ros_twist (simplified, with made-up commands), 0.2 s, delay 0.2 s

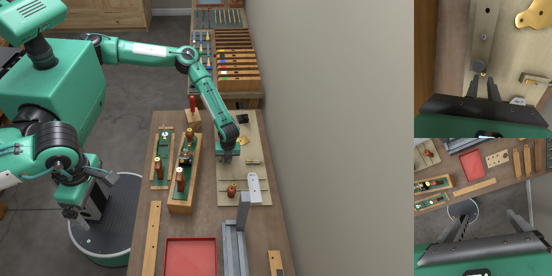R 376 -439 522, 0 0 -100, 0 -100 0, 110. L 673 62 46, 0 0 -100, 99 13 0, 20. Base. Camera 687 -718 1116, -9 65 -76, 99 12 -1

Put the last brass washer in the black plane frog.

right_twist: {linear: {x: 0.002, y: -0.001, z: -0.001}, angular: {x: 0.00, y: 0.00, z: 0.00}}
right_gripper: {position: 0.110}
left_twist: {linear: {x: 0.002, y: -0.005, z: -0.024}, angular: {x: 0.00, y: 0.00, z: 0.00}}
left_gripper: {position: 0.020}
cmd_vel: {linear: {x: 0.000, y: 0.000}, angular: {z: 0.00}}
